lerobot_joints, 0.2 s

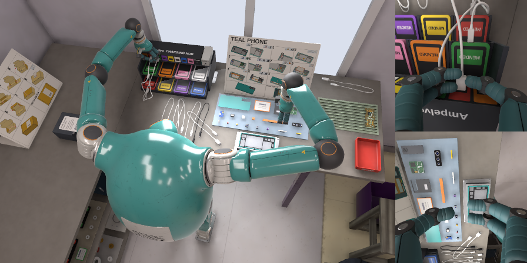R joints 48 99 -40 113 -80 86 29, 357 -428 194, 0 0 -100, -100 -1 0, 18, tips 0 -18 129, 12 17 130, -12 17 131. L joints 83 42 -61 46 -93 88 107, 619 255 141, 2 -12 -99, 4 99 -12, 7, tips 0 14 130, 12 -7 131, -12 -13 130. Torso joints 486. Base. Camera -354 -322 1348, 44 18 -88, 21 -97 -9
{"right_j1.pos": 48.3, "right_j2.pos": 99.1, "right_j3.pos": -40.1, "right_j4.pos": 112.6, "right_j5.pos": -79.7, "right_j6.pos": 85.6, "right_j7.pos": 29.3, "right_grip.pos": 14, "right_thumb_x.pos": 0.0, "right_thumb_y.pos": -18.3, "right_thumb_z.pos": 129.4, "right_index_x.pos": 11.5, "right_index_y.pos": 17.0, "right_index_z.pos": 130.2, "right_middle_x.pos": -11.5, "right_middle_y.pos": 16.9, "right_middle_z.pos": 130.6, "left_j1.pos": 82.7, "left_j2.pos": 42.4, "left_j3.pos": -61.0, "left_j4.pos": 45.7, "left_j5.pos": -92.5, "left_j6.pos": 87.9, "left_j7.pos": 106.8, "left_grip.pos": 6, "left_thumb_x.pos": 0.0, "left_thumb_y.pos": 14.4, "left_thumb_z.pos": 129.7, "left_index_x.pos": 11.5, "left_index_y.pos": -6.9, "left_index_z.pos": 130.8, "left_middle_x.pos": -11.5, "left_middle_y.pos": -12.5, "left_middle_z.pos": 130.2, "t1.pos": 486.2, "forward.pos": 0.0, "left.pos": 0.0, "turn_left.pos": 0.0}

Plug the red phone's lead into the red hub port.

{"right_j1.pos": 48.4, "right_j2.pos": 99.0, "right_j3.pos": -40.1, "right_j4.pos": 112.5, "right_j5.pos": -79.7, "right_j6.pos": 85.7, "right_j7.pos": 29.3, "right_grip.pos": 15, "right_thumb_x.pos": 0.0, "right_thumb_y.pos": -18.7, "right_thumb_z.pos": 129.4, "right_index_x.pos": 11.5, "right_index_y.pos": 16.9, "right_index_z.pos": 130.3, "right_middle_x.pos": -11.5, "right_middle_y.pos": 16.8, "right_middle_z.pos": 130.6, "left_j1.pos": 82.3, "left_j2.pos": 43.5, "left_j3.pos": -60.9, "left_j4.pos": 48.1, "left_j5.pos": -92.6, "left_j6.pos": 87.5, "left_j7.pos": 107.9, "left_grip.pos": 0, "left_thumb_x.pos": 0.0, "left_thumb_y.pos": 4.4, "left_thumb_z.pos": 123.7, "left_index_x.pos": 11.5, "left_index_y.pos": -0.9, "left_index_z.pos": 125.8, "left_middle_x.pos": -11.5, "left_middle_y.pos": -4.5, "left_middle_z.pos": 126.2, "t1.pos": 486.1, "forward.pos": 0.2, "left.pos": 0.0, "turn_left.pos": 0.0}
